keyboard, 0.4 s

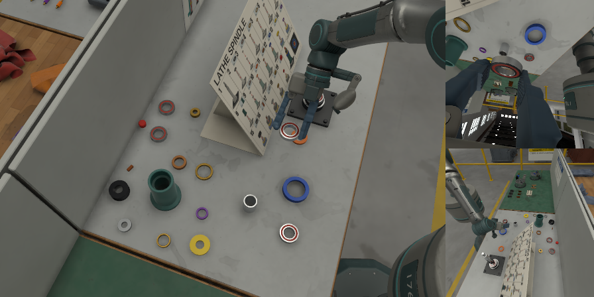R 205 899 511, -21 75 -63, 92 -6 -38, 53. Base. Camera 1116, 0 89 46, 100 -1 0

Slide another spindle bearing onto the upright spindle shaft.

> d40 r46 w83 i1 e19 x8
